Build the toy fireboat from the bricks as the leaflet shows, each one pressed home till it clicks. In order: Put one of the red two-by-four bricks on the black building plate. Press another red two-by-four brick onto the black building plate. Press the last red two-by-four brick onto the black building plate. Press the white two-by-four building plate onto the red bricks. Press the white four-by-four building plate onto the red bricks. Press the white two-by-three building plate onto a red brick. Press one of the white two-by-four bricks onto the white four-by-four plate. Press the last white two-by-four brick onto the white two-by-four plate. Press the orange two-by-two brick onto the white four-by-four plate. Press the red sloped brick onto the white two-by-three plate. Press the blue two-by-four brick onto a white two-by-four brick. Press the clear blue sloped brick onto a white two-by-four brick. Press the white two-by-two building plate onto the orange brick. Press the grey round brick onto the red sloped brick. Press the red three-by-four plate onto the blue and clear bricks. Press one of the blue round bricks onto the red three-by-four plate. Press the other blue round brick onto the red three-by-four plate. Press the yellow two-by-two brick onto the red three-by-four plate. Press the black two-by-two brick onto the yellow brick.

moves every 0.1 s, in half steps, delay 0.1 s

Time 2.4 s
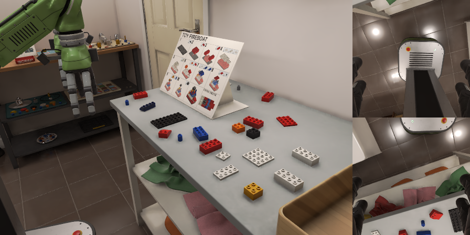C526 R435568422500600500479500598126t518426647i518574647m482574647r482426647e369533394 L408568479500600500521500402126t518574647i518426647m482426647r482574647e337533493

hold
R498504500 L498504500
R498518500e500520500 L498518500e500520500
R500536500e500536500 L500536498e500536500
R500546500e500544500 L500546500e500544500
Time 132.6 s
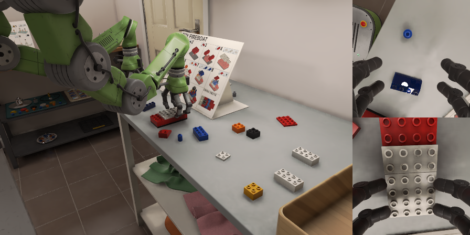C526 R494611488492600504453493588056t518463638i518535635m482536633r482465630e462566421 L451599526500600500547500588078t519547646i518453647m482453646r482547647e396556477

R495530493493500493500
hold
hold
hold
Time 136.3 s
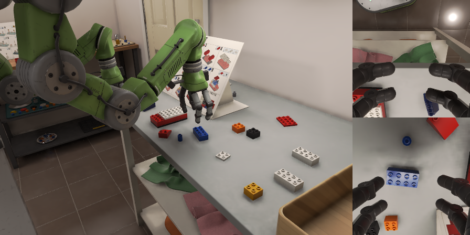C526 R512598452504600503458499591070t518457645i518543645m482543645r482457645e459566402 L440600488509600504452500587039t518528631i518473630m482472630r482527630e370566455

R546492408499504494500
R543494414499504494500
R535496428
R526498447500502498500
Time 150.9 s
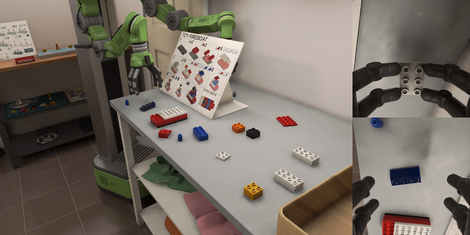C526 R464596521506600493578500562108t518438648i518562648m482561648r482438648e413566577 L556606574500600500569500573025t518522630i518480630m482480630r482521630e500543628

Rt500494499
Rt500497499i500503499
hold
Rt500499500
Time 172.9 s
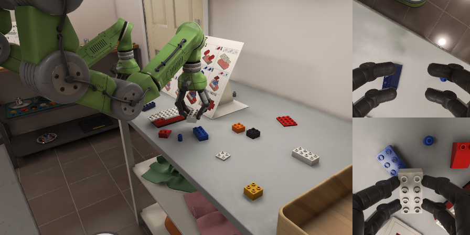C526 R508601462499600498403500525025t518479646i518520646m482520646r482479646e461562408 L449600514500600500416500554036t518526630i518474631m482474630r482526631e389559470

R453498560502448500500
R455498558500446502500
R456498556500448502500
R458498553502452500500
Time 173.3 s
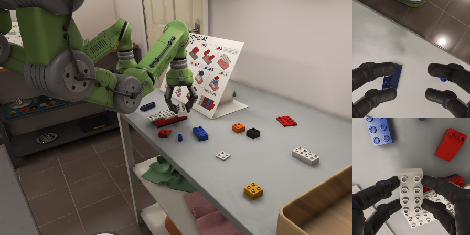C526 R498601476500600497401499484025t518479646i518520646m482520646r482479646e459560414 L449600514500600500416500554036t518526630i518474631m482474630r482526631e389559470

R464498544502460500500
R473496533502470500500
R484498517502480500500
R495498505 L500498498
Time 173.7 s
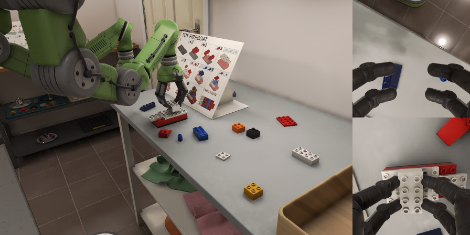C526 R490601486500600498411499455025t518479646i518520646m482520646r482479646e458558420 L449600514500600500416500554036t518526630i518474631m482474630r482526631e389559469

hold
Re499458494
Re497458494
Re499458494
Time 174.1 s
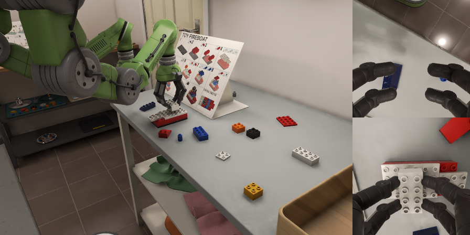C526 R490601487500600498413499452025t518479646i518520646m482520646r482479646e458558421 L449600514500600500416500554036t518526630i518474631m482474630r482526631e389559470

hold
R499500496
hold
Re499458494
hold
R500498498
hold
R500504498
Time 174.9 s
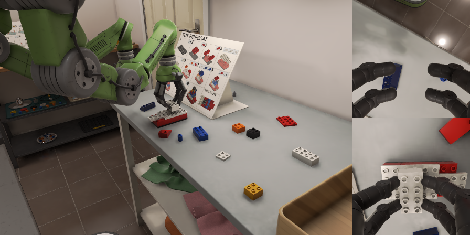C526 R490601487500600498412500452025t518479646i518520646m482520646r482479646e458559420 L449600514500600500416500554036t518526630i518474631m482474630r482526631e389559470

R500510498
R500512498
R500510498500502500500
R500506498
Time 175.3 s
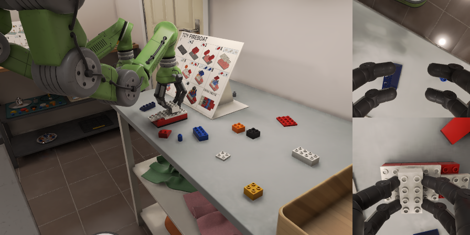C526 R490603487500600498412499452025t518479646i518520646m482520646r482479646e458560420 L449600514500600500416500554036t518526630i518474631m482474630r482526631e389559470

R499504496
hold
R500502498
R500504498
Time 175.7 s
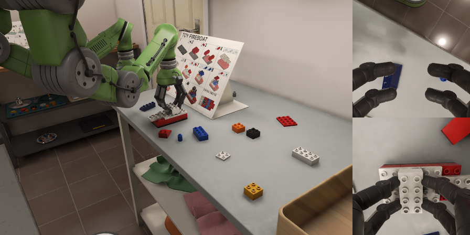C526 R490604487500600498412499452025t518479646i518520646m482520646r482479646e458560420 L449600514500600500416500554036t518526630i518474631m482474630r482526631e389559470

R498504498
hold
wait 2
R499508496
R499512496
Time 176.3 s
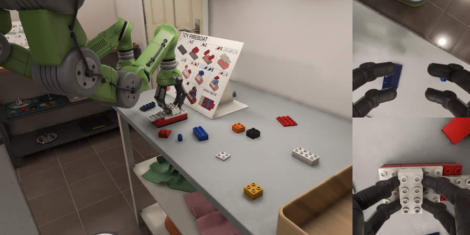C526 R490605487500600498412500452025t518479646i518520646m482521646r482479646e458560420 L449600514500600500416500554036t518526630i518474631m482474630r482526631e389559470

R497516496
R497520494
R497524494
R497530494
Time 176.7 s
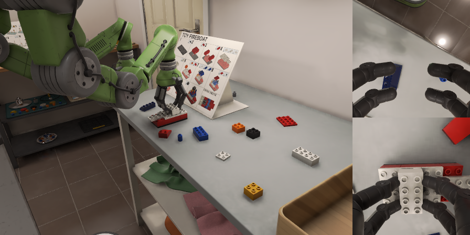C526 R490605487501600499412500452025t518479646i518520646m482520645r482480645e458561420 L448600513500600500416500554036t518526630i518474631m482474630r482526631e389559470

R497528492
R497532492
R497532492
hold
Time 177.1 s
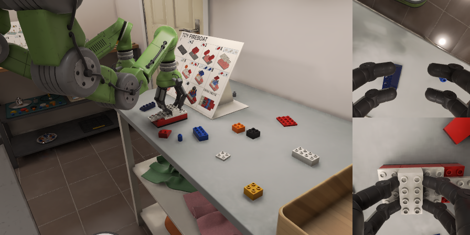C526 R490606487501600500412501452025t518479646i518520645m482520645r482479645e458561420 L448599513500600500416500554036t518526630i518474631m482474630r482526631e390559470

R497532492
hold
Rt500518493i500474489m500475490r500526489 L499500504500498500500
R497526494t500506498i500491497m500491497r500509497 L480498517500490500500
R497518494t500499500i500500501m500500501r500500501 L461498535500482500500
R499510496t500499500i500501500m500501500r500499500 L439496550500474500500
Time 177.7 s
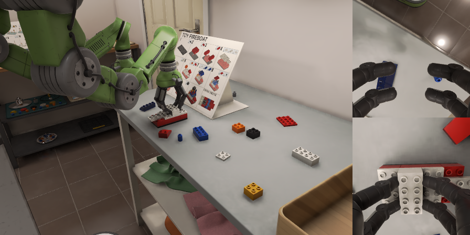C526 R490606487501600499412501452026t518478646i518521645m482521645r482478645e458561420 L445599516500600500413500549036t518526630i518474631m482474630r482526631e389559470

R500504498t500499500i500501500m500502500r500499500 L424496559500468500500
R498500498t500498500i500502500m500502500r500498500 L419496562500464500500
R498496498t500494500i500506500m500505500r500494500 L421498561500464502500
Rt500493501i500509501m500508501r500491501 L424500557500468502500
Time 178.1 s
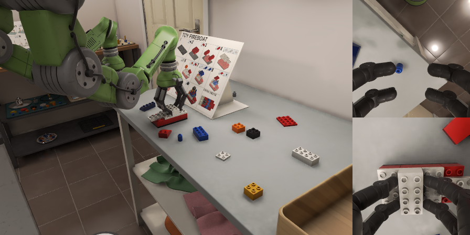C526 R490606487500600498412500452031t518476646i518523646m482523645r482476645e458561420 L429599529501600499404501527036t518526630i518474631m482474630r482526631e386559470

R500496498i500507501m500507501r500493501 L429502552500470502500
R500492498m500504501r500496501 L446502541502476502500
R500488498 L462502528502484502500
R500474498 L480500511502492502500
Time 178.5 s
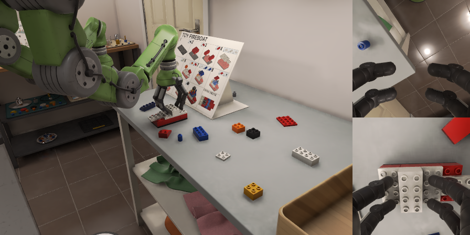C526 R490605487500600498412499452045t518470647i518531647m482530646r482469646e458561420 L416600540500600499400501507036t518526630i518474631m482474630r482526631e385559473

R505462493500498500500t500497500i500503500m500503500r500498500 L494498501
R532468471500484500500t500491500i500508500m500508500r500492500
R560482446500470500500t500486500i500513500m500514500r500487500 L502498498500500500500
R580492429500460500500t500488500i500513500m500513500r500487500
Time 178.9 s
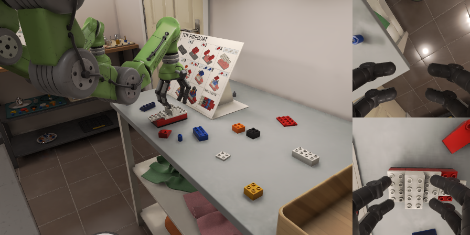C526 R495599483501600499416500445055t518464647i518535647m482535646r482465646e459558419 L414600541500600500400500505036t518526630i518474631m482474630r482526631e385559473

R591498421500456500500
R593500420500454500500t500497500
R591500421500454500500
R591500421500454498500
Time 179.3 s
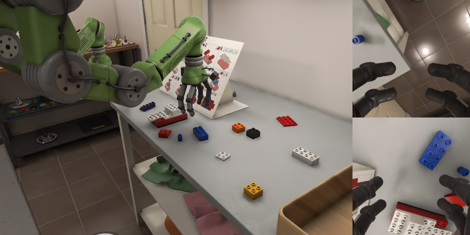C526 R514598466500600499439500420075t518454647i518546647m482546646r482455646e464556412 L414599541500600500400500505036t518526630i518474631m482474630r482526631e385559474

R593502420500454498500 L498500498
R593502420500454498500
R593502420500454498500
R591504421500454498500
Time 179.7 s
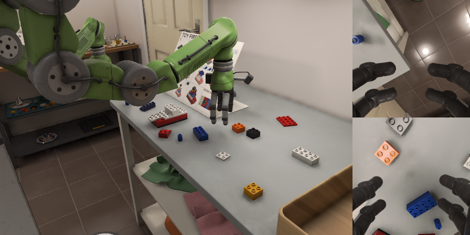C526 R535599448500600500471500404076t518454647i518546647m482546646r482454646e471553407 L414600541500600500400500505036t518526630i518474631m482474630r482526631e385559474

R591506423500454498500
R591506423500454498500
R591508423500454498500
R591510423500454498500
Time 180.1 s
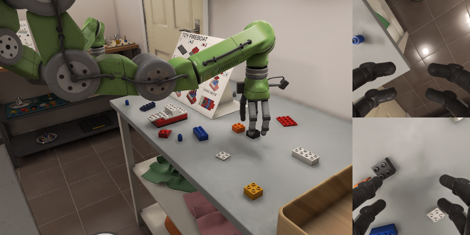C526 R555600431499600500506500400076t518454647i518546647m482546646r482454646e483548403 L414600541500600500400500505036t518526630i518474631m482474630r482526631e385559473

R591512423500456498500
R586512428500458498500
R577512435500460498500
R559510448499470496500
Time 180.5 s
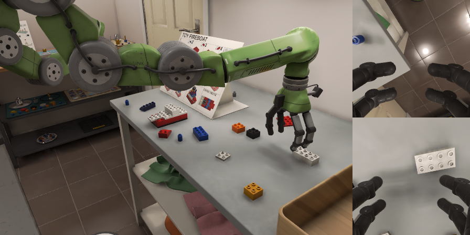C526 R575604415498600500538501408076t518454647i518546647m482546646r482454646e498541399 L414600541500600500400500505036t518526630i518474631m482474630r482526631e385559473

R539508465499480496500
R518502485499488496500
R504498497
hold
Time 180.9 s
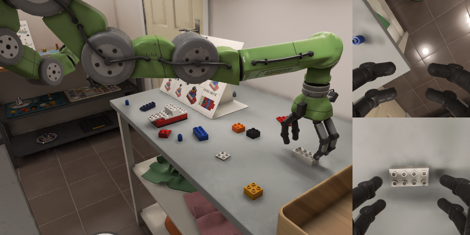C526 R582605408499600500550500414076t518454647i518546647m482546646r482454646e506537396 L414599541500600500400500505036t518526630i518474631m482474630r482526631e385559473

hold
hold
hold
hold
R496498503
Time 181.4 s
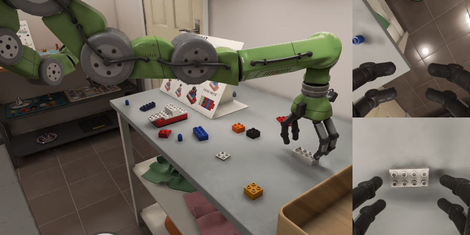C526 R582605408500600499550499414076t518454647i518546647m482546646r482454646e506537396 L414600541500600500400500505036t518526630i518474631m482474630r482526631e385559473

hold
hold
hold
R491510497502500502500
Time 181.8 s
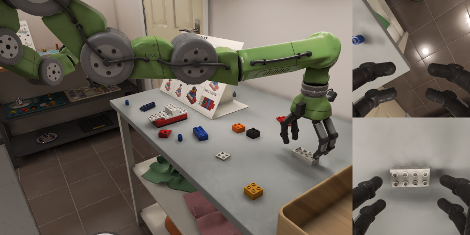C526 R582605409500600499550499414076t518454647i518546647m482546646r482454646e506537396 L414600541500600500400500505036t518526630i518474631m482474630r482526631e385559473

R487520494
R489526496
R496524499
R498520500
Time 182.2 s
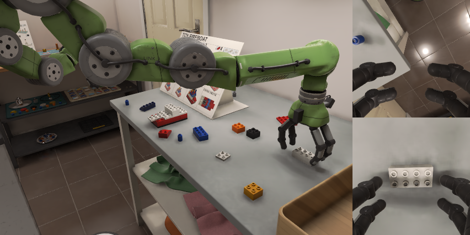C526 R580610408499600500550501414076t518454647i518546647m482546646r482454646e505539395 L414600541500600500400500505036t518526630i518474631m482474630r482526631e385559473

R498514500t500503500i500497500m500497500r500503500
R498510498500500498500t500508500i500492500m500491500r500509500
R498506498t500512500i500488500m500488500r500512500
Rt500512500i500488500m500488500r500512500
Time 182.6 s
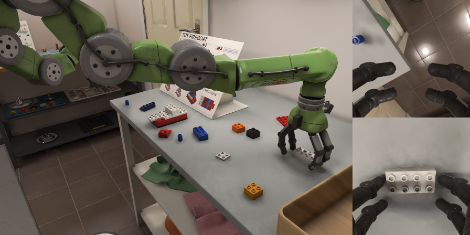C526 R580614408500600500550500414066t518459647i518542647m482541646r482459646e505541396 L414600541500600500400500505036t518526630i518474631m482474630r482526631e385559473

R498500500i500493500m500488500r500512500
Rt500508498i500486498m500489498r500511498
Rt500518495i500471493m500479494r500521494
Rt500526492i500460487m500471489r500529489
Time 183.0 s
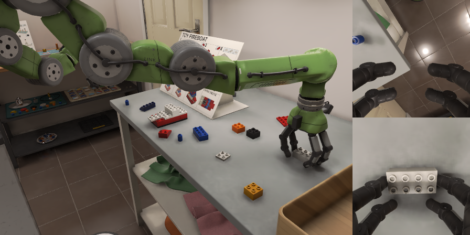C526 R580614408500600500550500414059t518464647i518539647m482527645r482474645e505541396 L414600541500600500400500505036t518526630i518474631m482474630r482526631e385559473

Rm500477491r500523491
Rt500531491i500456485m500483493r500517493
R498496498t500530491m500492498r500508498
R498490498i500457486m500493498r500507498
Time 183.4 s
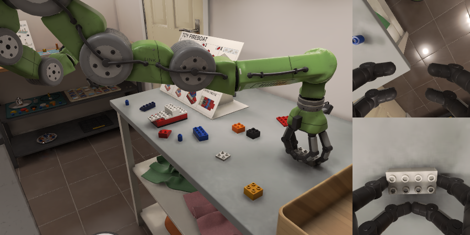C526 R580614408500600500550500414057t518465646i518538646m482506638r482494638e505541396 L414600541500600500400500505036t518526630i518474631m482474630r482526631e385559473

R498480500
R498468500t500528492i500459487m500494497r500506497
R498458500t500527493i500460488m500495498r500505498
R496462499i500461488m500496498r500504498
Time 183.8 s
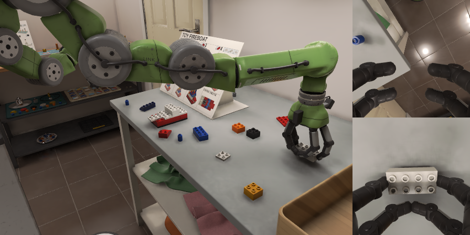C526 R581609408500600500550500414057t518465646i518538646m482506639r482494639e504540395 L414600541500600500400500505036t518526630i518474631m482474630r482526631e385559473

R496470499t500526493i500462489m500497499
R498482500r500503499
hold
Rt500525494i500463490m500497499r500502499
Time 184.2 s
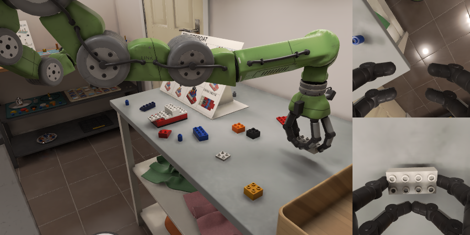C526 R580604408500600500550500414057t518465646i518538647m482506640r482494640e504538395 L414600541500600500400500505036t518526630i518474631m482474630r482526631e385559473

hold
R498498498i500464490m500498499
Rt500524494
Rr500502499
R497496496
hold
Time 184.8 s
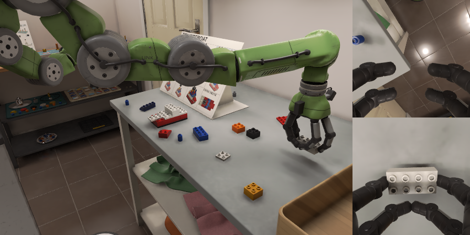C526 R580604408500600500550500414057t518465647i518538647m482507640r482493640e504538395 L414600541500600500400500505036t518526630i518474631m482474630r482526631e385559473

hold
hold
R476492516
R452486532
R430484546
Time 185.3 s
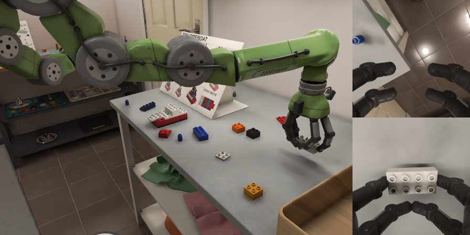C526 R579603409500600500550500414057t518465647i518538647m482507640r482493640e502539396 L415600541500600500400500505036t518526630i518474631m482474630r482526631e385559473

R418482556t500523494i500465490m500499499r500501499
R412482561
R412486561500502502500
R412490561t500524494i500464490m500498499r500503499
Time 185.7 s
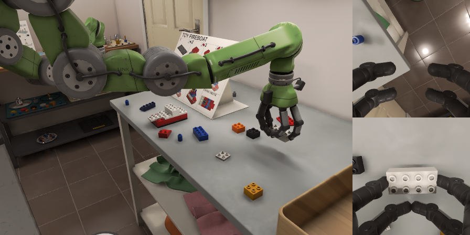C526 R562600420501600500550500414057t518465647i518538647m482507640r482493640e488544399 L414600541500600500400500505036t518526630i518474631m482474630r482526631e385559473

R412492561t500525493i500463489m500497499
R412492561
R410492561
R412494561500502502500
